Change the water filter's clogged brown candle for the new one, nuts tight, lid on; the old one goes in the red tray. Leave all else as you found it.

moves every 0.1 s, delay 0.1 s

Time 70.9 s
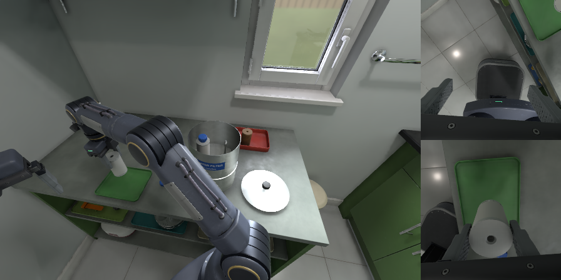C542 R407622358500600500516500599054e471559315 L400588293500600500574500567110e420537218 E457542

R527451502
R532454502
R538459502
R542463502
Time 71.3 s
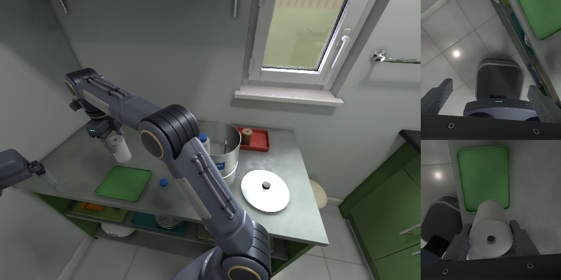C542 R420601359500600501517500599054e484549313 L400588293500600500574500567110e420537218 E457542

R546468503
R549471504
R550476503
R552479504
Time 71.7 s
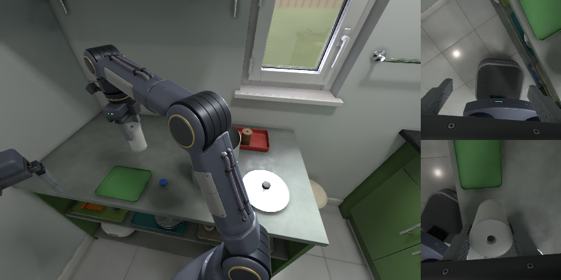C542 R440589361500600500517500599054e500541311 L400588293500600500574500568110e420537218 E457542

R553482503
R554484504
R555486504
R554488504
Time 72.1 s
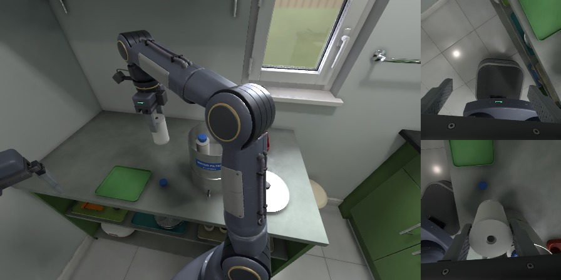C542 R459583362500600500517500599054e512538308 L400588293500600500574500568110e420537218 E457542

R555489503500501500500
R555490503
R554491503
R554493504
